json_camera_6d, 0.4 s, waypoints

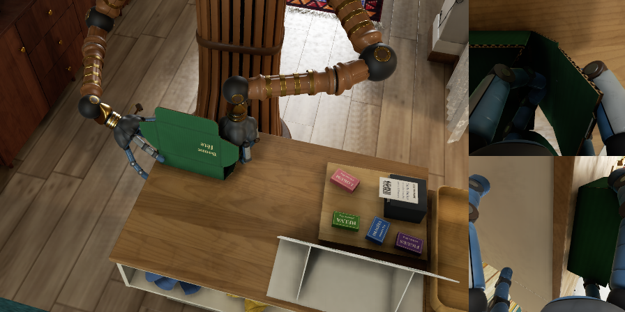R -257 -20 1666, 82 52 24, 13 24 -96, 195, tips 0 -110 179, 115 -4 176, -2 113 177, -110 0 179. L 12 -3 1555, 2 66 75, 89 -35 28, 9, tips 0 17 172, 14 -2 170, 3 -12 170, -17 2 171. Base. Camera 2119, 1 -62 -78
{"right": {"position": [-0.257, -0.020, 1.666], "rotation": [0.559, -0.820, -0.127, 0.133, 0.239, -0.962], "gripper": 0.195, "thumb": [0.000, -0.110, 0.179], "index": [0.115, -0.004, 0.176], "middle": [-0.002, 0.113, 0.177], "ring": [-0.110, 0.000, 0.179]}, "left": {"position": [0.012, -0.003, 1.555], "rotation": [-0.454, -0.664, 0.594, 0.891, -0.355, 0.284], "gripper": 0.009, "thumb": [0.000, 0.017, 0.172], "index": [0.014, -0.002, 0.170], "middle": [0.003, -0.012, 0.170], "ring": [-0.017, 0.002, 0.171]}, "base": [0.000, 0.000, 0.000]}

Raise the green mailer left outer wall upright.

{"right": {"position": [-0.258, -0.018, 1.670], "rotation": [0.567, -0.815, -0.117, 0.142, 0.237, -0.961], "gripper": 0.188, "thumb": [0.000, -0.110, 0.179], "index": [0.060, 0.034, 0.181], "middle": [0.034, 0.062, 0.182], "ring": [-0.110, 0.000, 0.179]}, "left": {"position": [0.008, -0.005, 1.554], "rotation": [-0.445, -0.603, 0.662, 0.883, -0.420, 0.210], "gripper": 0.000, "thumb": [0.000, 0.008, 0.166], "index": [-0.001, 0.000, 0.161], "middle": [0.000, 0.002, 0.160], "ring": [-0.004, 0.000, 0.162]}, "base": [0.000, 0.000, 0.000]}
